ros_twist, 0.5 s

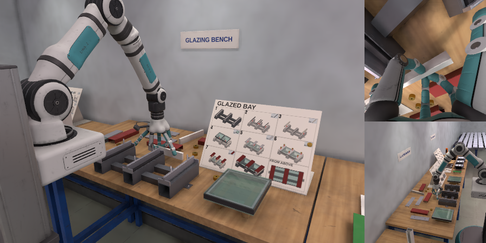R 560 9 40, 0 0 -100, 100 0 0, 11, tips 0 -13 132, 113 -37 129, 7 11 132, -7 11 132, -112 -36 130. Base. Camera -305 -687 512, 80 52 -30, 54 -84 -2

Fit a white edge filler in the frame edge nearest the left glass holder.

twist: {linear: {x: 0.018, y: 0.136, z: 0.138}, angular: {x: -0.05, y: 0.00, z: 0.40}}
gripper: {position: 0.000}
thumb: {thumb_x: 0.000, thumb_y: 0.000, thumb_z: 0.000}
index: {index_x: 0.000, index_y: 0.000, index_z: 0.000}
middle: {middle_x: 0.000, middle_y: 0.000, middle_z: 0.000}
ring: {ring_x: 0.000, ring_y: 0.000, ring_z: 0.000}
little: {little_x: 0.000, little_y: 0.000, little_z: 0.000}
cmd_vel: {linear: {x: 0.000, y: 0.000}, angular: {z: 0.000}}
